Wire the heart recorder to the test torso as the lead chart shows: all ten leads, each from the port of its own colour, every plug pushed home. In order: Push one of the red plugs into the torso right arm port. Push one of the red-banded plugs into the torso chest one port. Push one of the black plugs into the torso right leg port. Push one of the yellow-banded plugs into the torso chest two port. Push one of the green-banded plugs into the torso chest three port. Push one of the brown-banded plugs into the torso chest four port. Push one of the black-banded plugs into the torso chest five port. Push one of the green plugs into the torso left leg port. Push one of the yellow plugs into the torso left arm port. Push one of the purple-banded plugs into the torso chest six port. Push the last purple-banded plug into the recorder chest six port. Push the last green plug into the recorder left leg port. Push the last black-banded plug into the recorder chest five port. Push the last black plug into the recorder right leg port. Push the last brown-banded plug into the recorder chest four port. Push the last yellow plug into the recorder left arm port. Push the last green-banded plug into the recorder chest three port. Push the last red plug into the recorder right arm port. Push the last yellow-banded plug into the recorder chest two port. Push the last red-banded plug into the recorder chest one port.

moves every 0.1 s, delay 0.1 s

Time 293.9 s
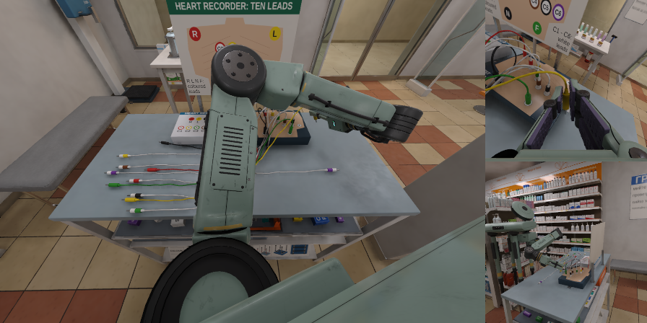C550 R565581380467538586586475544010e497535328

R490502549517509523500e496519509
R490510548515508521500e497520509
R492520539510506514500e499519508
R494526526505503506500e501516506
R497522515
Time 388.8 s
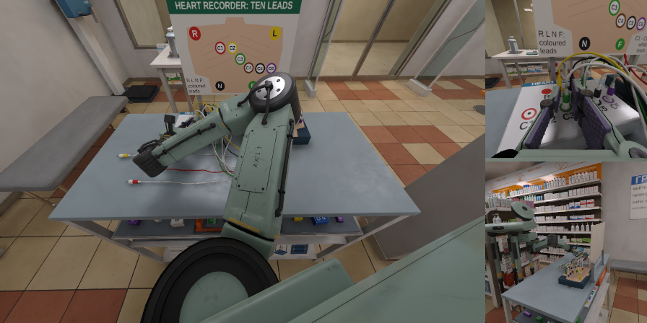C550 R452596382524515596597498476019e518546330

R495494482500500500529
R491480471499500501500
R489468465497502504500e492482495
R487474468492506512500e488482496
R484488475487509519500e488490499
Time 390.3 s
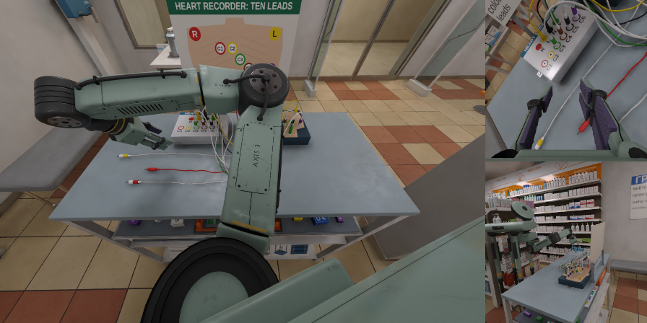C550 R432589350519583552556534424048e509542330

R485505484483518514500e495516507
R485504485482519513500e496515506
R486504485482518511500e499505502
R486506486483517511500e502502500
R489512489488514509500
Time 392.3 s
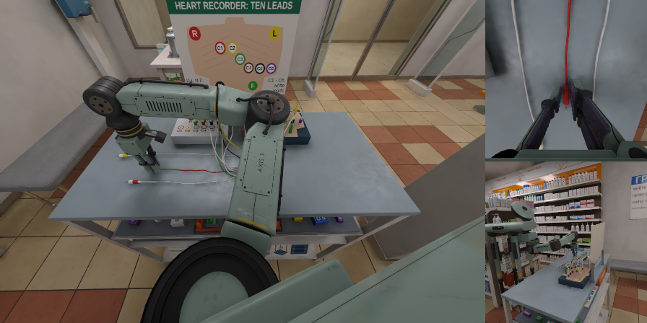C550 R424609337500600500500500400017e514558334

R500508500500500499483
R500505500
hold
hold
R500502500500500500500
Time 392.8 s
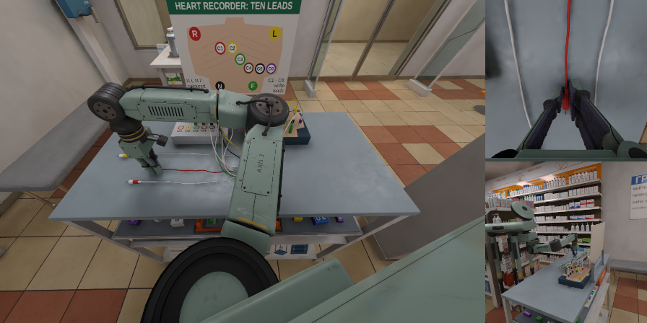C550 R424612337500600500501500400011e514559334

hold
hold
hold
R500491501
R500477501
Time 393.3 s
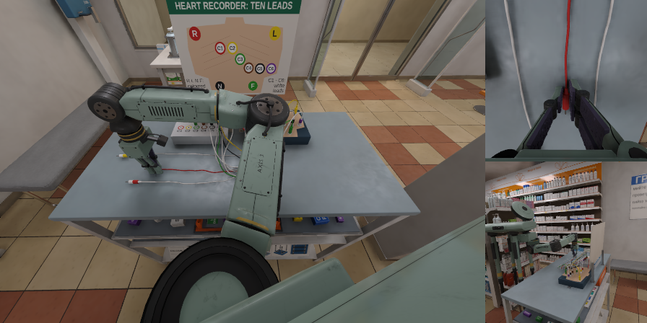C550 R424612337500600500501500400010e514560334

R501458503503497498500e495474495
R503447508506494496500e492464492
R506454517512488492500
R509473525517483488500
R510486529520480486500
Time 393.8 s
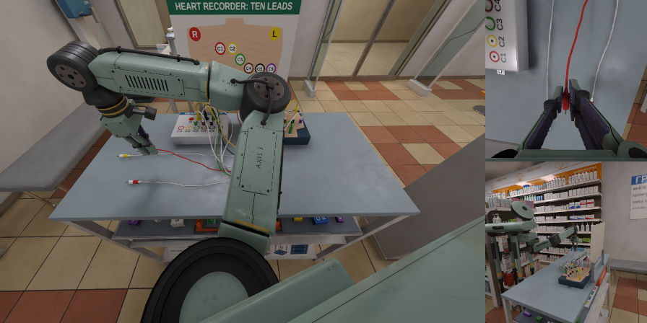C550 R426590343508599514514512402010e511547331

R510492529521480486500
R510494529521481486500e499482492
R510495530521481484500e500481491
R510495531520481482500e500486493
R510494530520482481500e500499499
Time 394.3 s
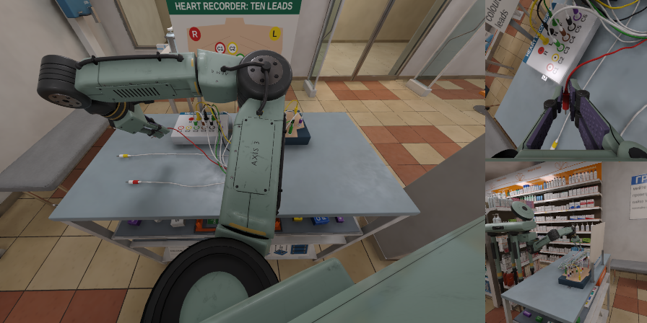C550 R432586359521581554554536424010e509537327

R510494529519484480500e499499500
R510495529519486479500e498499500
R509494529519488477500e496500501
R509494529518489476500e496504502
R509493528518490475500e498505503
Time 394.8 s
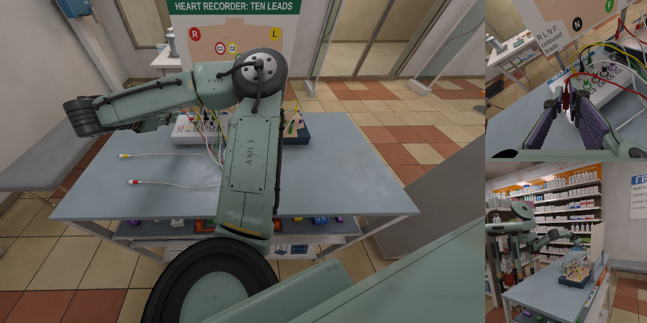C550 R437582375528547584584529455010e509536327

R510495528518490475500e501508504
R510501530517491476500e504514506
R510508532516492478500e504517507
R508519528511495486500
R506526522505497494500
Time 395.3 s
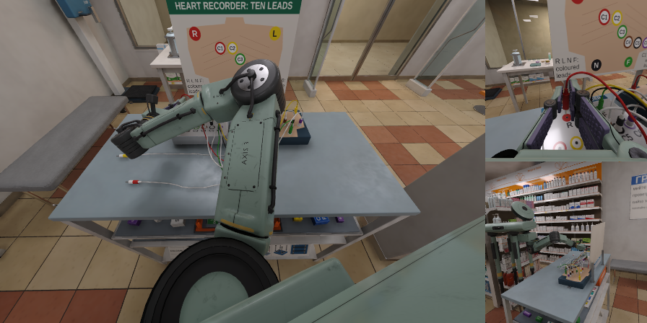C550 R442583391525507596597500474010e509541329

R504523514
R503515508
R501508504
hold
hold
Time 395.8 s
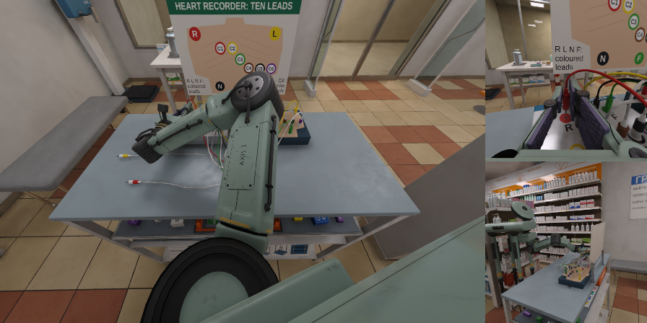C550 R443591397524504597597499476010e509547332

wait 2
R500501500500500499500
R500504500
R500505500
R500505500
R500505500
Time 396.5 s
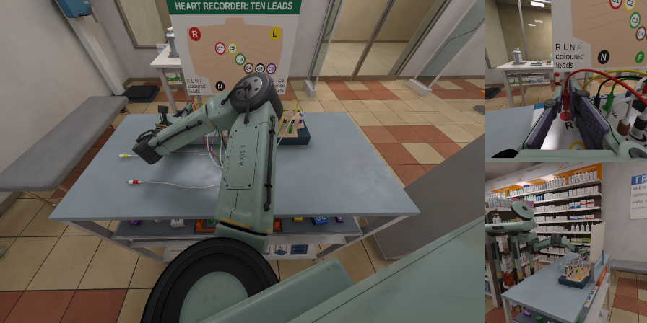C550 R443593397524504597597498476010e508548332

R500505500
R500504500
hold
hold
R500500500
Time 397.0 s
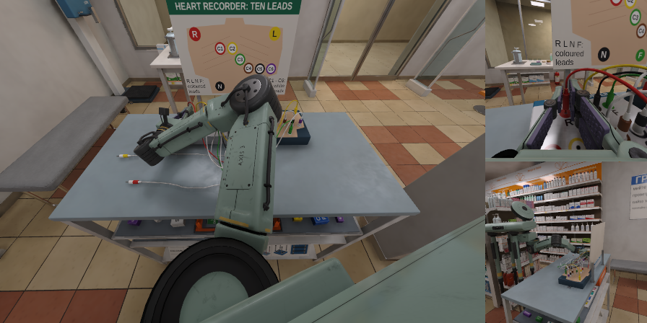C550 R443594397524504597597498476010e508549332

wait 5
R499501500498500501500
R498503499495500502500
R498504498493500502500
R498506498492500502500
R498508498492500502500
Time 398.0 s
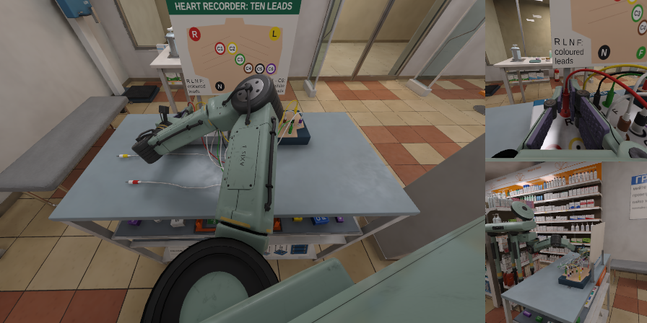C550 R443594397524509597597498476010e509548332

R498509499
R498510498
R498512498
R498512499
hold
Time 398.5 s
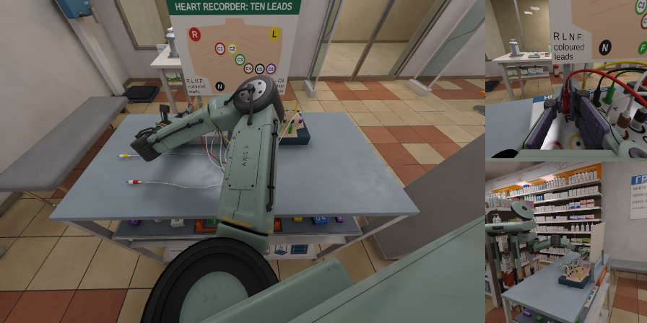C550 R443596397525513596597498475010e510549333

hold
R498504499
R499501500497499501510
R499500500498499501508
hold
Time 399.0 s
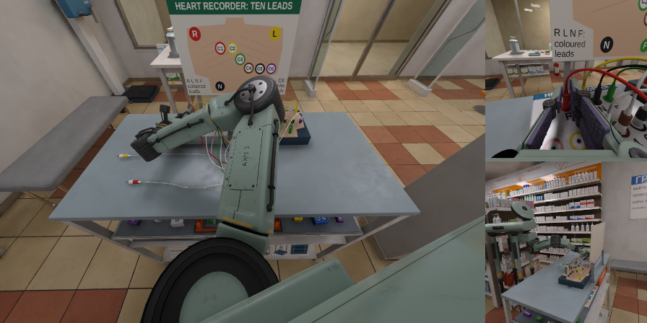C550 R443597397524515596597498476015e510549332

hold
R500500499
R498498491
R495494481
R491480471499501501500
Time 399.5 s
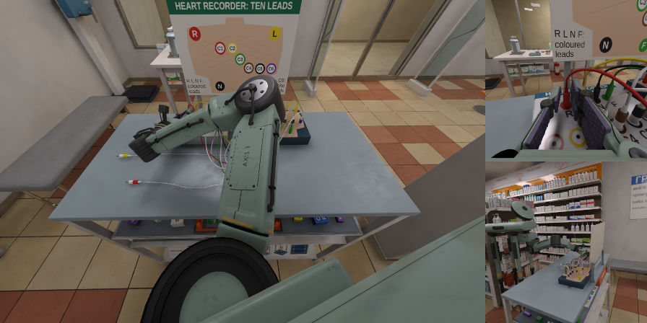C550 R443596394524516596597498476018e510549332

R487468467497502504529
R480474468492505511500
R474489475487509518500e482508506
R471499481485510522500e477512507
R471503484484510523500e478506504
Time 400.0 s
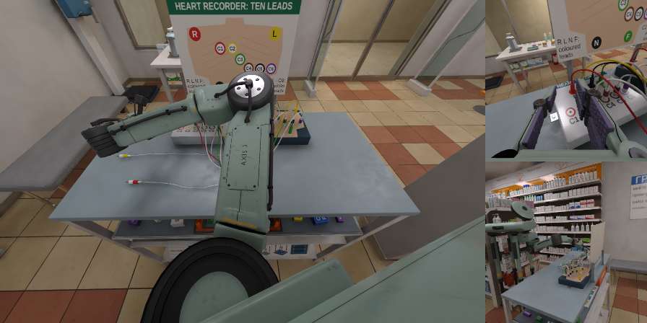C550 R432585378527534590593513467039e506547332

R472504485484511523500e479498501
R471504486484512522500e480499501
R470505485484512521500e480498500
R471505485484513519500e481498499
R471504484483515519500e480499499
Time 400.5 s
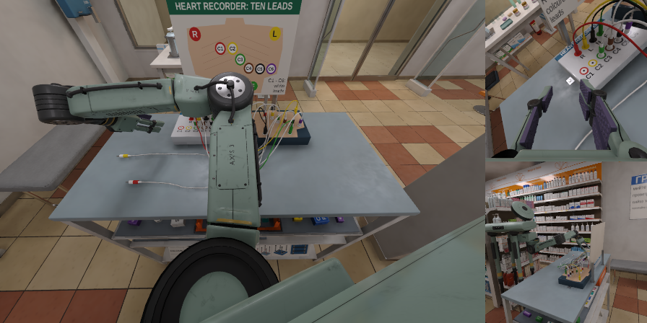C550 R417588370523570568573534440047e494548333

R471504484482516518500e480498498
R472504485483516516500
R472504485483517515500e479510501
R471505484482518514500e478505499
R472504485482518512500e478504498
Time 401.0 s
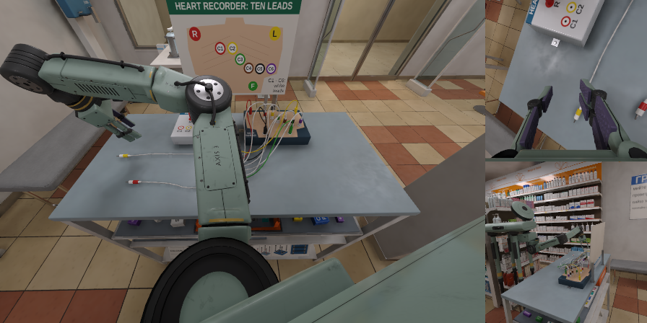C550 R401590361514593533538526411047e482549333

R473503486483518511500e482508498
R476506487484517511500
R480513489487513509500
R487518493492509506500
R492517496495505504500
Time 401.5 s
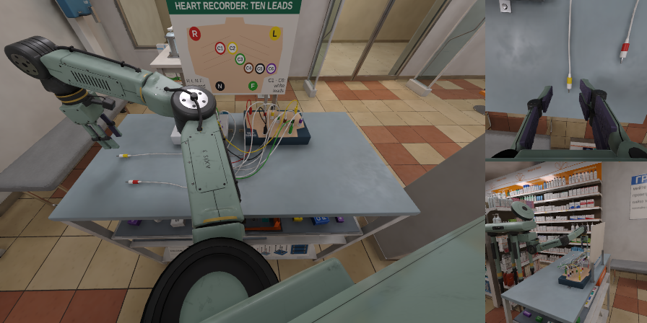C550 R388595354502600503507502400047e473554332

R498513499
R500507500
hold
hold
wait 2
R504508500500500500470
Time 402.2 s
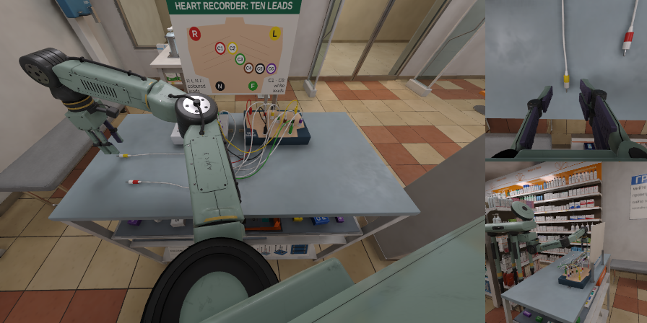C550 R387599353500600500504500400047e473559334

R509515500
R511519500500499500500
R510518500e513507504
R506517500
R503514500
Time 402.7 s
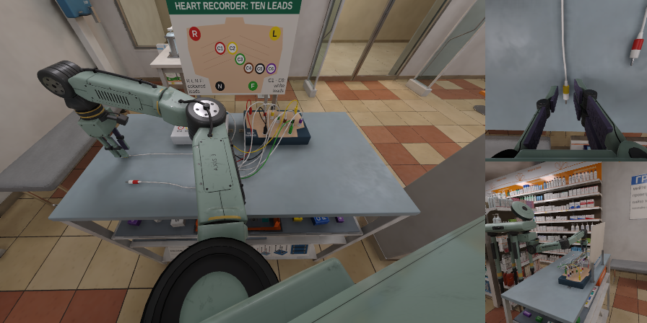C550 R391607353500600500505500400023e478563335

R501511500
R500509500500500500482
hold
R500502500
hold
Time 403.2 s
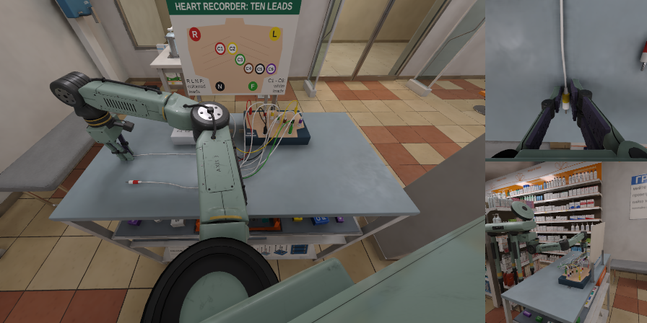C550 R392612353500600500505500400013e479566336

hold
hold
hold
hold
R500491501
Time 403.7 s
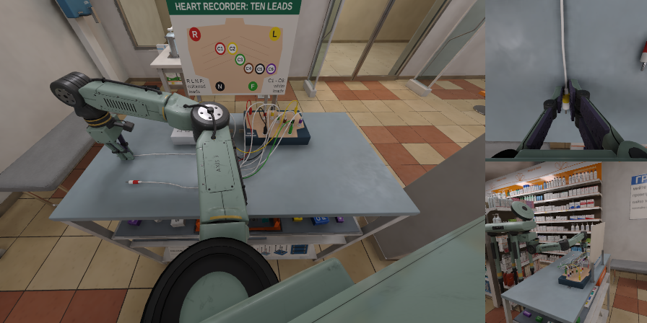C550 R392612353500600500505500400010e479566336

R501477501
R503457501503498498500e495475495
R507447502506494496500e495465492
R516456506512489492500e501466492
R524472510517484488500e509471493
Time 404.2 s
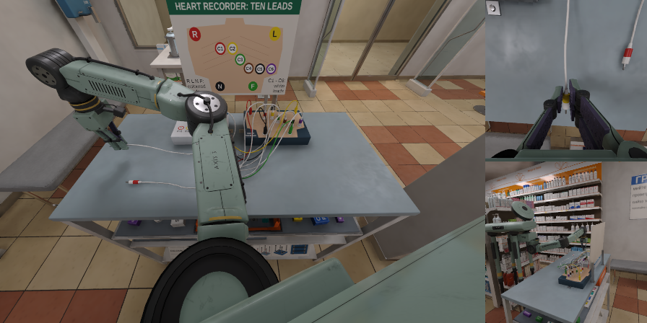C550 R393599354501600503507503400010e478556334

R528485513520481486500
R528492513521481486500
R528495512520481485500
R527494512519482484500e520481494
R528494512519483483500e519479492
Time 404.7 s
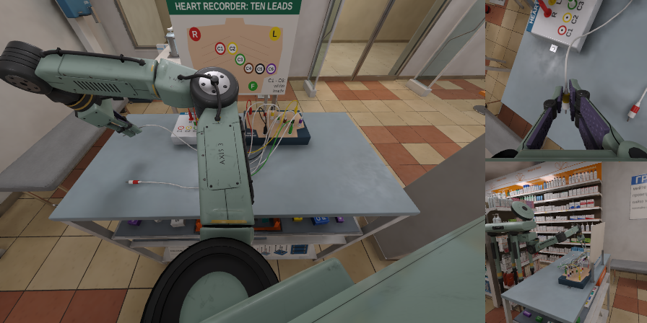C550 R408587360517589543546532417010e487544331

R528494511519484482500e518480491
R528494511518486481500e515481491
R528494512518487479500e514489494
R528494512518489477500e512495497
R527494511518490477500e511500499
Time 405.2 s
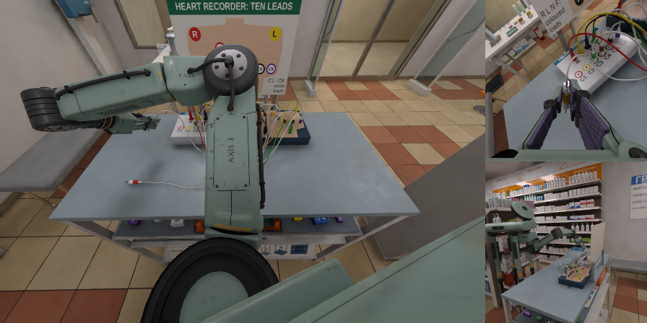C550 R423584367525559577579534448010e497534327

R527493511518491477500e511499499
R527494511518492477500e511499499
R527500514517492476500e513503500
R524508516515493479500e514511504
R519518519510496487500e510517507
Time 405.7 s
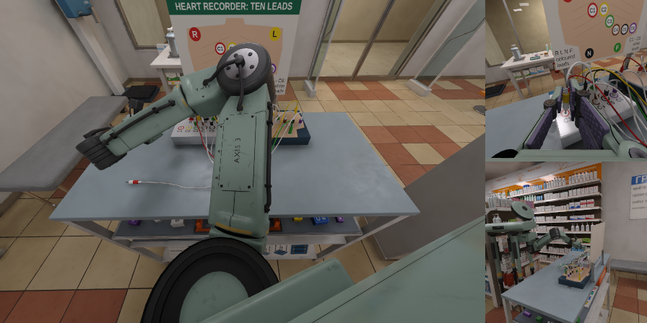C550 R438581374527517595596508472010e504534327

R510525518505498494500
R504521513
R502514508
R501506503
hold
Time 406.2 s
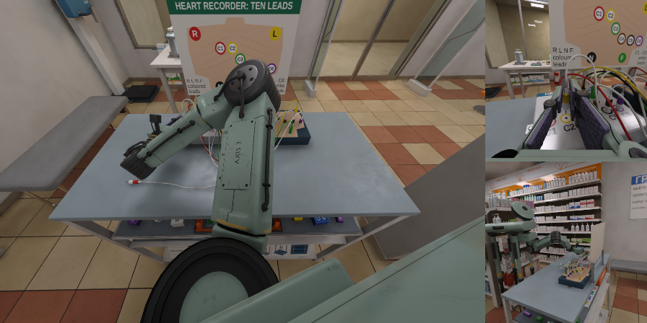C550 R443591382524504597597498476010e506541330

R500501500
hold
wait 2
R500501500
R500503500
R500505500
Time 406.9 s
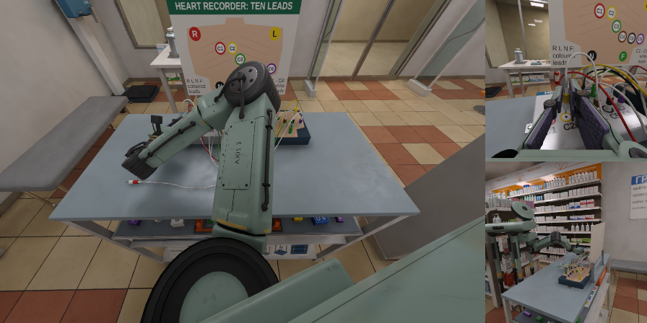C550 R443592382524504597597498476010e506542330

R500505500
R501505500
R501505500
R500504500
hold
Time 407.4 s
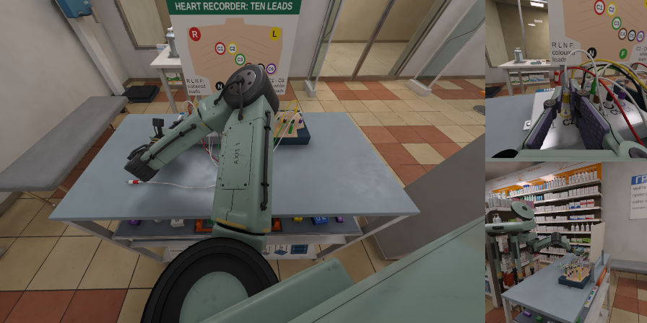C550 R444594382524504597597498476010e505544331

hold
R499502500499500501500
R499502500496500501500
R499503499494499502500
R499505498492499502500
R499506498492500502500
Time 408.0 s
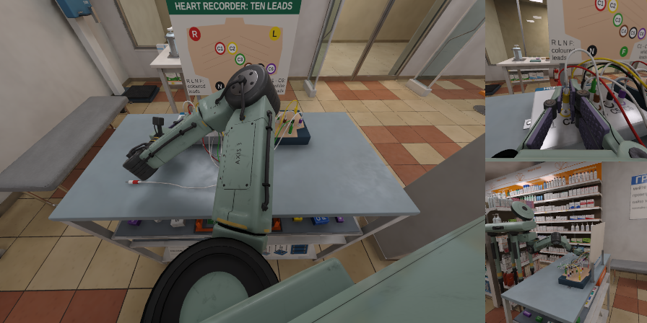C550 R444594382524508597597498476010e506544331

R499507499494500501500
R499509499
R499511499
R499512499
hold
